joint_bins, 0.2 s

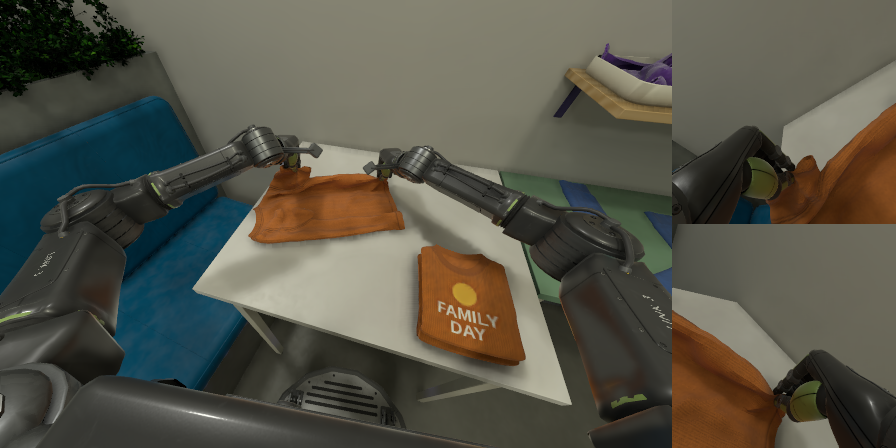R joints 78 21 -83 71 37 -45 53, 698 -44 57, 32 10 -94, 91 24 34, 0, tips 14 41 124, 21 52 126, 2 48 125, -13 46 122, -27 48 109. L joints 74 44 -72 95 32 -66 62, 644 215 103, 32 2 -95, -94 -9 -32, 0, tips 14 -39 124, 22 -51 126, 2 -48 125, -12 -47 122, -28 -49 109. Torso joints 306. Base. Head 9 49. Camera 101 12 492, 65 10 -75, 15 -99 0

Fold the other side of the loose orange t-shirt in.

125 134 130 140 117 127 138 0 128 128 128 128 128 128 128 128 128 128 128 128 128 128 128 128 129 123 148 113 105 154 0 128 128 128 128 128 128 128 128 128 128 128 128 128 128 128 128 128 128 128 128 128
